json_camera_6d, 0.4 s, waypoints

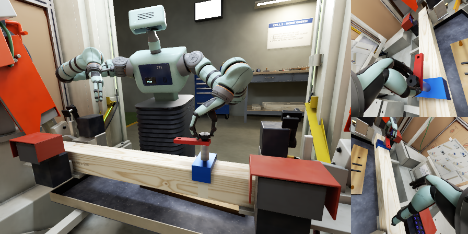R -319 -81 762, 4 97 22, 32 20 -93, 81, tips 13 -10 103, 18 89 104, 3 90 105. L 88 52 551, 5 97 22, 97 -10 20, 36, tips 14 -14 104, 18 -62 105, 3 -63 105. Base. Camera 870, -4 -98 -21
{"right": {"position": [-0.319, -0.081, 0.762], "rotation": [0.946, -0.109, 0.305, 0.321, 0.197, -0.926], "gripper": 0.081, "thumb": [0.013, -0.010, 0.103], "index": [0.018, 0.089, 0.104], "middle": [0.003, 0.090, 0.105]}, "left": {"position": [0.088, 0.052, 0.551], "rotation": [-0.221, -0.201, 0.954, 0.974, -0.097, 0.205], "gripper": 0.036, "thumb": [0.014, -0.014, 0.104], "index": [0.018, -0.062, 0.105], "middle": [0.003, -0.063, 0.105]}, "base": [0.000, 0.000, 0.000]}

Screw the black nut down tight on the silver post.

{"right": {"position": [-0.319, -0.080, 0.762], "rotation": [0.946, -0.109, 0.305, 0.321, 0.197, -0.926], "gripper": 0.081, "thumb": [0.013, -0.010, 0.103], "index": [0.018, 0.089, 0.104], "middle": [0.003, 0.090, 0.105]}, "left": {"position": [0.087, 0.052, 0.550], "rotation": [-0.926, -0.042, 0.376, 0.375, -0.218, 0.901], "gripper": 0.037, "thumb": [0.013, -0.015, 0.104], "index": [0.017, -0.064, 0.105], "middle": [0.003, -0.064, 0.105]}, "base": [0.000, 0.000, 0.000]}
